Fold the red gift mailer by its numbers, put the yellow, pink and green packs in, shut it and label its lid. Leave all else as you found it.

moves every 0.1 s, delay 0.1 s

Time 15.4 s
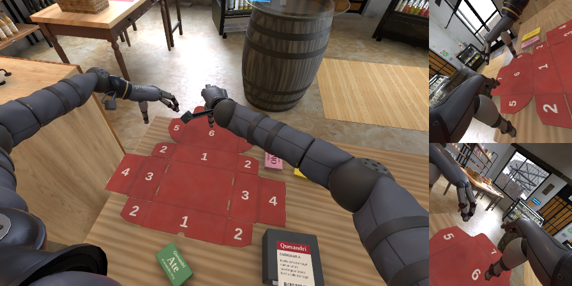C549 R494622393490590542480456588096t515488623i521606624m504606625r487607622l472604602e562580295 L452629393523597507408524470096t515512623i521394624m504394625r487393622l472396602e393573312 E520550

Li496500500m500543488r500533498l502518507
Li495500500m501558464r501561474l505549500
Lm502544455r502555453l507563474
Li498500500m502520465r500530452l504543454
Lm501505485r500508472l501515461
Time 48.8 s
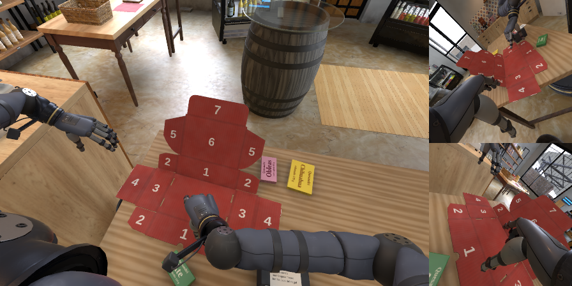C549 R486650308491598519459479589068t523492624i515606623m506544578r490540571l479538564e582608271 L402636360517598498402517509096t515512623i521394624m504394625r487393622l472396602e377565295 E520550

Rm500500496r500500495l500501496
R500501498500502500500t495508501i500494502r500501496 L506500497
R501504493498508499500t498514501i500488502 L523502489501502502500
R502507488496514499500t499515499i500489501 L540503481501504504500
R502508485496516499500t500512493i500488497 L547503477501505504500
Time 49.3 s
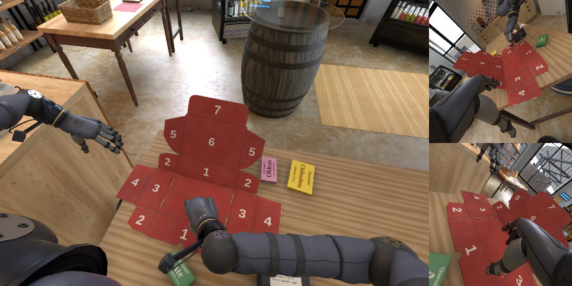C549 R486651305494598516469483593053t515501624i515595626m506544574r490540566l479539560e579611269 L411637356514599499402514512096t515512623i521394624m504394625r487393622l472396602e375561292 E520550

R502509486497515499500t500512486i500490491 L547503476501505503500
R502511488497514499500t501510485i501487483e484512491 L546504477500505503500
R501512490497513499500t501508497i500493497m500500499r500500499l500500499 L546504478500505503500
R501512493497509499500t499499500i499501499m500501500r499500500 L546504479501505503500
R501511496498505499500t499501499i499499499m500500501r499500500 L546504479501505503500
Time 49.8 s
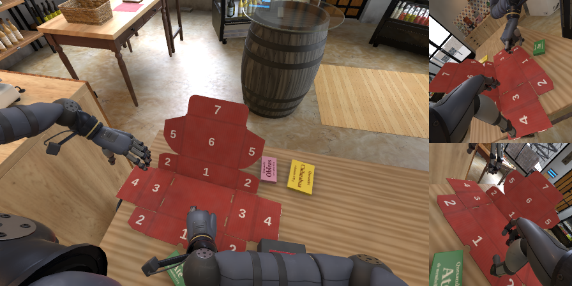C549 R487657299498599511492489599032t516516613i515581617m506544574r490540566l478539559e571618263 L436639344507600499403507521096t515512623i521394624m504394625r487393622l472396602e375560292 E520550

R501510498499503499500t500510494i502488493m500500498r500500498l501500499 L547505480501505503500
R501510499t502520492i504478490m500500497r501500497l501500497 L548507482500504503500
R501509500t500496500i500504499m500499500r501500500l501500500 L548511486
R501509501t500493499i499506498m500500502r500500502l500500501 L547514489500501500500e516524517
R500509501t499488500i498512499 L547514490
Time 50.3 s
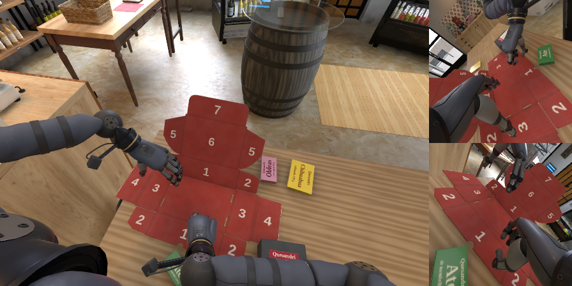C549 R487662298500599510494490599024t516520608i516575610m506543574r490540565l479539558e570620261 L462645335502600499404503527096t515512623i521394624m504394625r487393622l472396602e381571298 E520550

R500509501 L546515491501501500500
R500509500 L542521495
R500507500 L534528501500500501500
R500504500 L521536509
L509538512
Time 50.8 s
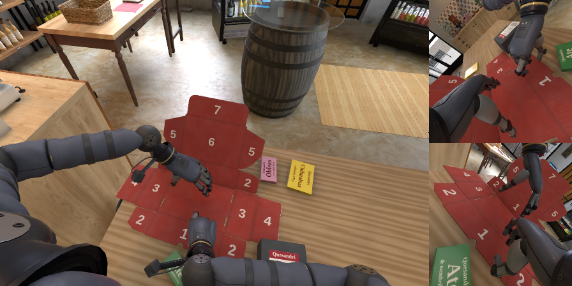C549 R487667299500599510494490599031t515515607i516578607m506544574r490540566l479540559e570620260 L482658335501600499404501528096t515512623i521394624m504393625r487393622l472396602e394587307 E520550

R500500500 L502533509
L501526504
L500522501
L500517500
L498514499
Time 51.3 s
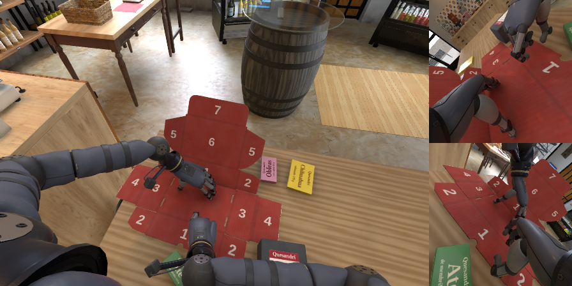C549 R487667299500599511494489599031t515515607i516578607m506544574r490540566l479540559e570620261 L483670338503600500404503528096t515513622i521394624m505394624r487393622l472396602e399594307 E520550

L498514500
L497514503499498502500m498499502
L497513505499497502500t500497501
L497513507500496502500m496498502
L497514508500495502500t499496501
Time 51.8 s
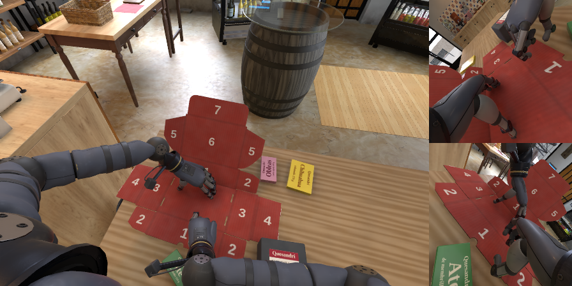C549 R487667299500599511494489599031t515515607i516578607m506544574r490540566l479540559e570621261 L483670339504600500403504524096t517514622i521394624m507392624r487393622l472396602e399594308 E520550

L496513509499495502500m495501502
L495513509499496502500
Lt496497500m495505502
Lt494499499m494507502
Lt492501499m495509503
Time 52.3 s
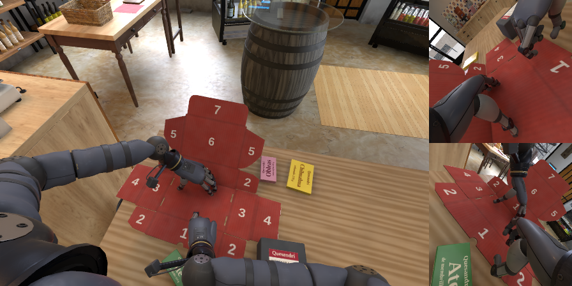C549 R487667299500599511494489599031t515515607i516578607m506544574r490540566l479540559e570621261 L483670341503600500402503519096t520513622i521394624m505388624r487393622l472396602e399594308 E520550

L496513504t491503498m495510503
Lt490503498m495511503
Lt491502499m495511503
R500501504 Lt493500500m495513503
R500502505 Lm495513503
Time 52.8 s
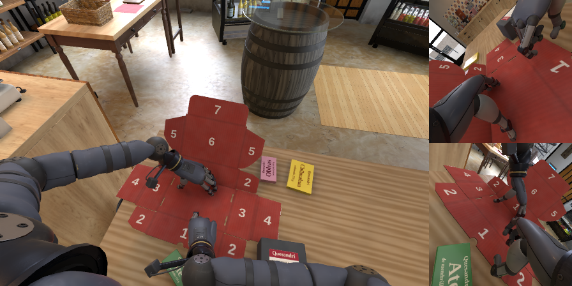C549 R487667300500599511494489599031t515515607i516578607m506544574r490540566l479540559e570620262 L483670341505600500402505520096t514517620i521394624m505389625r487393622l472396602e399594307 E520550

Lm495514503
R499501504 Lm495515503
Lt495497500
Lt496497500m496516503
Lm496517503
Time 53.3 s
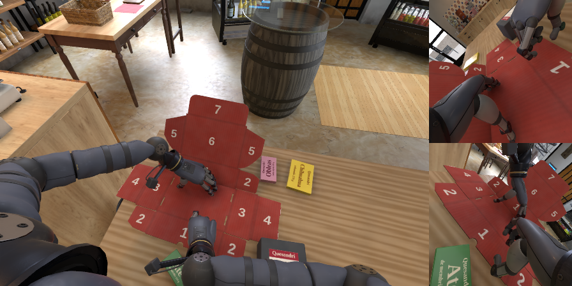C549 R487667300500599511494489599031t515515607i516578607m506544574r490540566l479540559e570620262 L484670341505600500402505520096t512518619i521394624m503390624r487393622l472396602e399594307 E520550

R501501501500501500500 Lt496498501
R503503493500505500500e499503496 L494509503500502501500t497498501m497518503
R504506487500508500500 L493505502499505499500t498498501m497519503
R503510491500506500500 L493502500498506498500
R502513497499503500500 L494500498498506496500t498498501m500512501
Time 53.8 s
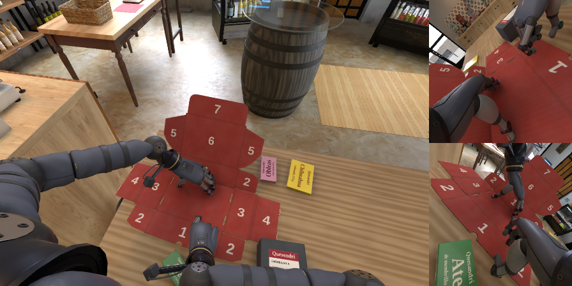C549 R488669295500599511503489599031t515515607i516578607m506544574r490540566l479540559e569622258 L482669340508600498404509525096t513518619i521394624m500403627r487394622l472396602e398594306 E520550

R501513500 L495497498498506495500m500504500
R500511501500501500500 L497496498498506495500t499499500m501491499
R500507501 L499497499499504496500t501500500m501487498
Lm502488498
R501501504 Lm503493499
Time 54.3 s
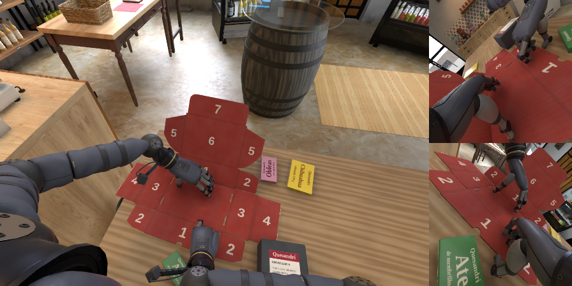C549 R489673295500599511504489599031t515515607i516578607m506544574r490540566l479540559e569623256 L482668339515599495407515532096t512516620i521394624m502397626r487393622l472396602e398595305 E520550

R502501507t501500500 Lt501500500
R503501508 Lt502500500
R503501508 Lt502498502
R503501508 Lt502496503
R503501507
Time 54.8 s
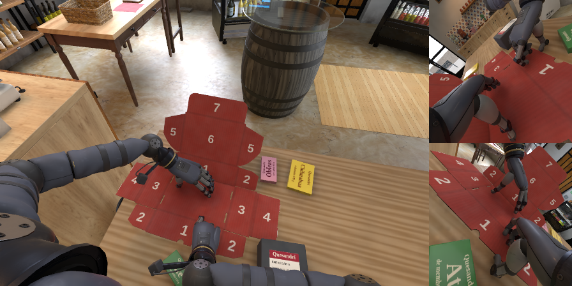C549 R490673299500599510504490599031t516515607i516578607m506544574r490540566l479540559e569622257 L482668339515599495407515532096t514516621i521394624m504394625r487393622l472396602e398595305 E520550

R502501505e502497505 Lt502496502
Lt502496501e500498502
Lt502496501
hold
Rt499501500 Lt502496501
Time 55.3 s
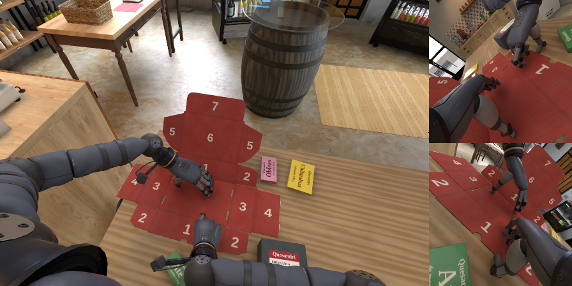C549 R491673300501599510504490599031t516515607i516578607m506544574r490540566l479540559e570622258 L482668339514599496407515533096t515513622i521394624m504394625r487393622l472396602e398594306 E520550

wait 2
L504505500501495505500t502497502
L508509501502491510500
L508511501502493509500
L506512500502495505500t503495502
L503514499t503493502
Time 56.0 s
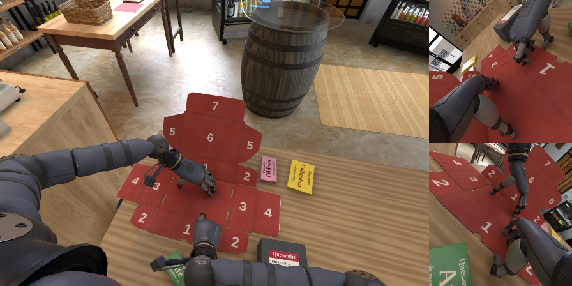C549 R491673300501599511504489599030t516516607i516578607m506544574r490540566l479540559e570622259 L484670340503600500403503524096t515515622i521394624m506394625r487393622l472396602e399593308 E520550

L500518499t502493502m497499501
L499518499499500502500
Rt500499500 L498518499t502491503
R501501505500499500500 Lt502490503m496498502
R501501507500498500500t501499500 Lt502489503
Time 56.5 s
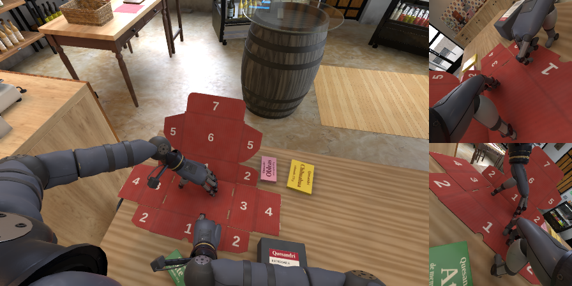C549 R491673301501599511504489599030t515516607i516578607m506544574r490540566l479540559e570622260 L485670341504600501403504523096t515516622i521394624m506395624r487393622l472396602e400594309 E520550

R501501508500498500500 Lt502488503m495497502
R502501509499498500500
R502501510500498500500 Lt503487504m495497502
R502501511500498500500
R503500511t500503499 Lt503489503m495497502
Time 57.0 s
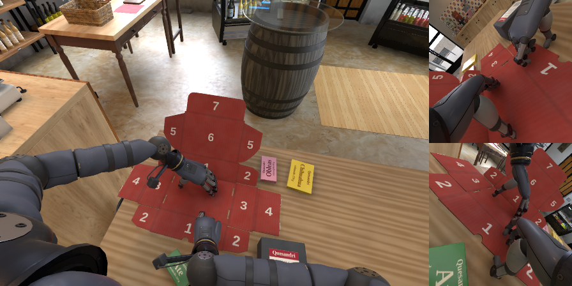C549 R491673303500599511500489599033t516513608i516578607m506544574r490540566l479540559e571621261 L485670341504600501403504524096t514515622i521394624m505394624r487393622l472396602e400594309 E520550

R503499511 Lt503490502m495497502
R502496511501500500500t499505498 Lt503491502m496497502
R502493510t499506498 Lt504492502
R502490510t499506497 Lt504494501m497498502
R502488510t499506497 Lt504495501m498498502
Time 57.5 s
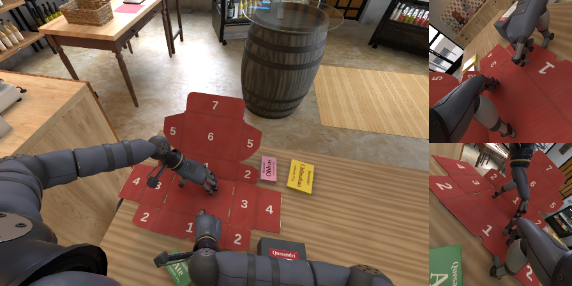C549 R491671304500599511498489599033t517513609i516578607m506544574r490540566l479540559e572620262 L484670341504600502403504523096t514513622i521394624m502393625r487393622l472396602e400594309 E520550

R502486512t498507496
R503485515 Lm499499501
R503485515t499503498e503492510 Lt505495501
R503487512t500497501
R503488511 Lm499499501
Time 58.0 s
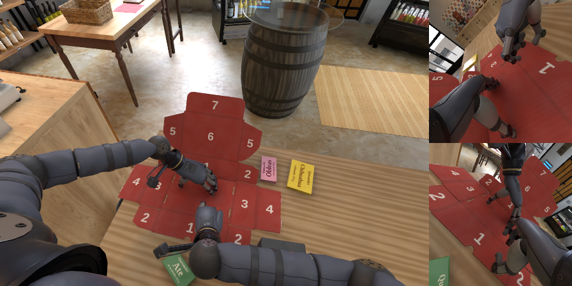C549 R492663308500599511499489599027t515519606i516578607m506544574r490540566l479540559e573617265 L485670341504600501403504523096t515514622i521394624m503393626r487393622l472396602e400594308 E520550

R502488508501500501500t501497501
R499488496503500501500 Lt504494502
R496493483506500500500
R494511478507500500500e496509489 Lt503494502
R495529480507500500500e496511486 Lm499499501
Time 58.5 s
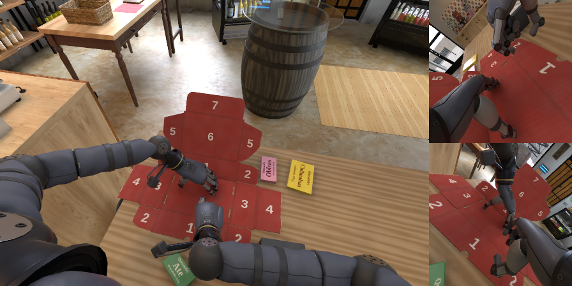C549 R491658305499598518499482598030t516516607i516578607m506544574r490540566l479540559e573619263 L485670341504600501403504523096t515515622i521394624m504394625r487393622l472396602e400594308 E520550

R497535487505500500500e496510486
R499532494503500500500e496508489 Lt503494501
R500519499 Lm500499501
L498519497
hold
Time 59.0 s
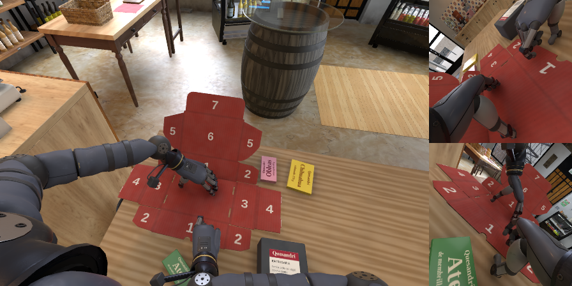C549 R490672299500597525499475597030t516516607i516578607m506544574r490540566l479540559e571622259 L485670341504600502403503523096t515514622i521394624m504393625r487393622l472396602e400594309 E520550

R500501502 Lt503494502
L499519496498500502500
Lt503493502
Lt503493502
R499501503498500500500 L498519497498500503500
R494501506495499500500 L498521497499500505500
R490500510492498500500 L499521496499500507500t502494501
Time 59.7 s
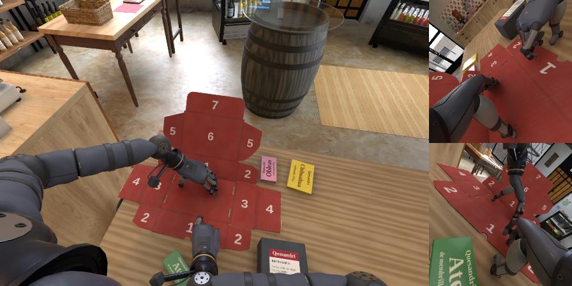C549 R489672300500598522498478598030t516516607i516578607m506544574r490540566l479540559e570622259 L485670342503600502403502523096t516514622i521394624m505393624r487393622l472396602e400594309 E520550

R489500511491498500500 L499521496m499501503
R491501510492498500500
R496504508495499500500 Lt501495501
R500506506
Lm499500504
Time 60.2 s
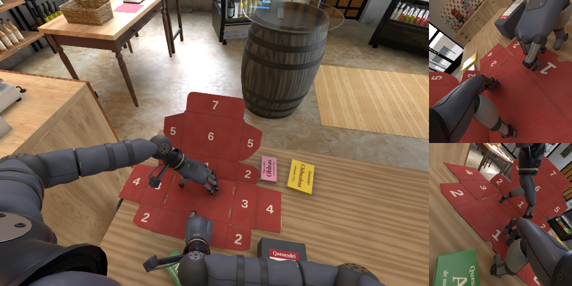C549 R485673303500599511496489599030t516516607i516578607m506544574r490540566l479540559e567621262 L485670341503600502403502523096t516513622i521394624m504393624r487393622l472396602e401594309 E520550

R501502503
R502501506 Lt500494501
R503501509
R503501511 Lm498500503
R503501511
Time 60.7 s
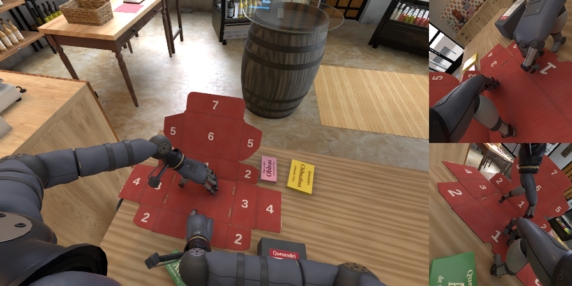C549 R485673305499599511496489599032t517514607i516578607m506544574r490540566l479540559e567620263 L485669342503600502403503522096t516512622i521394624m504393625r487393622l472396602e401594309 E520550

R504501513t499501500e501496506 Lt500495501
R504502514 Lt500496501
R504502513t498504499
R504503512t497506498 L498523498m500499502
Rt497507497
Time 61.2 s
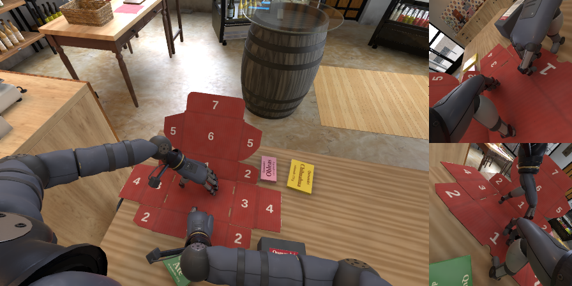C549 R485673307499599510495490599035t518511609i516578607m506544574r490540566l479540559e567620265 L485670342504600502403503522096t515511622i521394624m503394626r487393622l472396602e400594310 E520550

Rt497508497
Rt496509496
Rt496509496 Lm501499502
Lt503496501
Rt496508496 Lm502499502
R504500513t496508496
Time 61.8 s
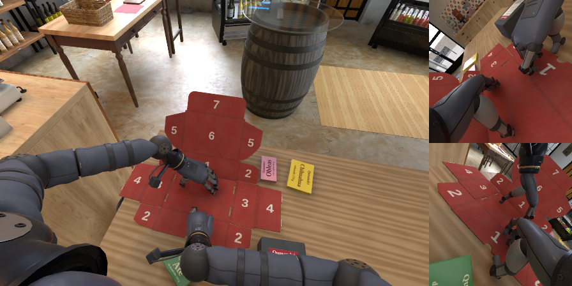C549 R485673306499599510495490599032t517514608i516578607m506544574r490540566l479540559e567620265 L485670342503600503402503522096t513511622i521394624m502393625r487393622l472396602e401594310 E520550

R504499514 Lt504497501
R504496514t496508495 Lt505497501m503500502
R504493513
R504490513t496508494 Lt506497501m504500502
R504489515 Lt507497501
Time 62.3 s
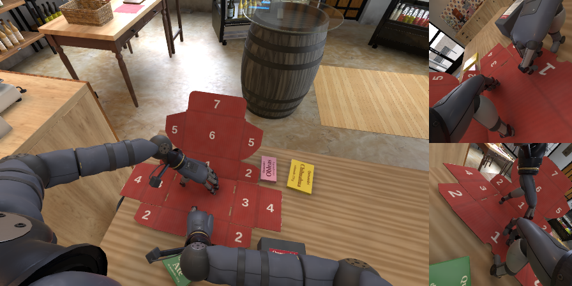C549 R485671307499599510495490599031t517515608i516578607m506544574r490540566l479540559e567619265 L486669343503600503402502522096t513510622i521394624m502393625r487393622l472396602e401594310 E520550

R505487516
R505485518t495508494 Lt508498501m505501502
R504485517t497503496e503492510 Lm505504502
R502486511t502494502e502492510 Lt507497501m505504502
R502487511t503492503 Lt507497501m504504502
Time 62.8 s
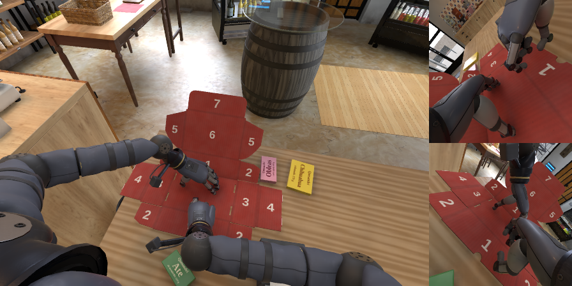C549 R487663311499599511496489599023t512523604i516578607m506544574r490540566l479540559e568616268 L486670342503600503402502522096t515511622i521394624m504391625r487393622l472396602e401594309 E520550

R502490512t503493503 Lm504505503
R501495508
Lm504506503
hold
Lm504507503
hold
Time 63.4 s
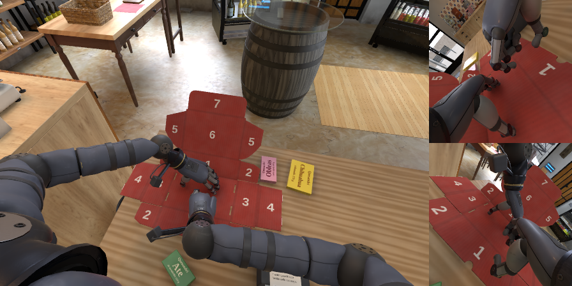C549 R487659314499599511496489599031t516515607i516578607m506544574r490540566l479540559e569615270 L486670342502600503402502522096t515511622i521394624m504391624r487393622l472396602e401594309 E520550

Lm504508503
hold
R501502501 Lt506497501m504509504
hold
R500501501 Lm504510504
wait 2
Lt505497500m503511503
hold
Lt505497501m503511504
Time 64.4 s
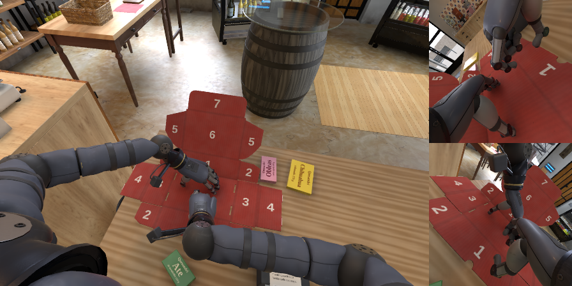C549 R487660314499599511496489599031t516515607i516578607m506544574r490540566l479540559e569615269 L486670342503600503402502522096t515511622i521394624m504391625r487393622l472396602e401594309 E520550

Lt505497501m504512504
Lt504497501
Lm504512504
hold
Lm504513504
hold
Lm504514504
hold
hold
hold
Lm504515503
hold
hold
hold
Lm504516504
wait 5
R501500493503500500500 L494517494499501505500m505517503
R502499483506500500500 L496512496499501504500
R502499478507501500500 L497506498499501503500
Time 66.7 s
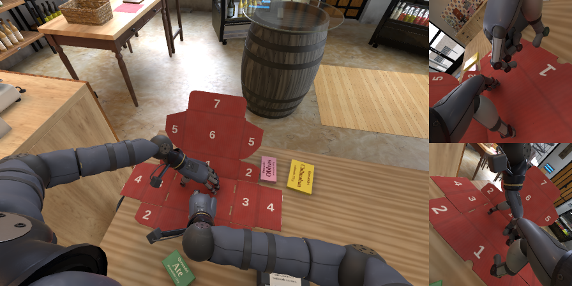C549 R488659311499599514496486599031t516515607i516578607m506544574r490540566l479540559e570616267 L486669342504600503402503521096t515512622i521394624m504393625r487393622l472396602e400594308 E520550

R501500479507501501500 L498498499500500502500m503517503
R502504482506500500500e504504492 L498488500500500502500m502513502
R503508485505500500500 L500478503500500501500t498501501m501505501
R503512490504500500500 L503470509t497502500m498491498
R502514493503500500500 L504467517t497503500m496488498
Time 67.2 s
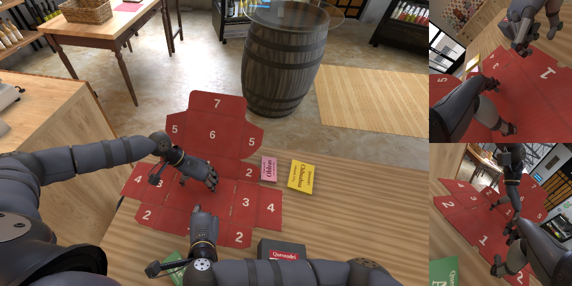C549 R489661301499597526497474597031t516515607i516578607m506544574r490540566l479540559e572619261 L486662342503600503402503521094t517510623i522394624m508408628r487393622l472396602e399590309 E520550

R502510497 L506467527499500501500m496487497e509489516
R501504499 L508468535498500501500e516491520
L508468539e520492520
L509470539498500500500
L508482535
